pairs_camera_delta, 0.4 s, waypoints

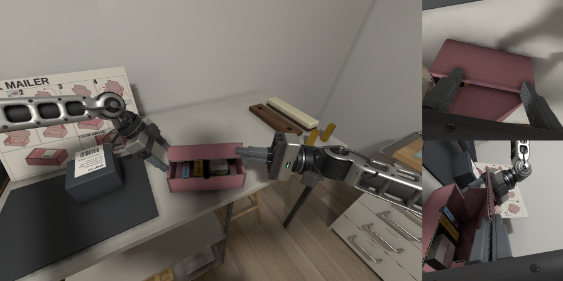R 72 31 411, -98 -10 16, -1 -83 -56, 2. L -140 52 519, 50 64 58, -7 -64 76, 76. Base. Head 0 40. Camera 1226, 0 -77 -64

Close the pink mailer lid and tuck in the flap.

R: position x=-1 y=+12 z=+17 rotation rx=+31.4 ry=-1.4 rz=+1.9 grip=-2 | L: position x=+0 y=+2 z=+1 rotation rx=-0.2 ry=-0.1 rz=+0.3 grip=+1 | base forward=+0 left=+0 turn_left=+0.0
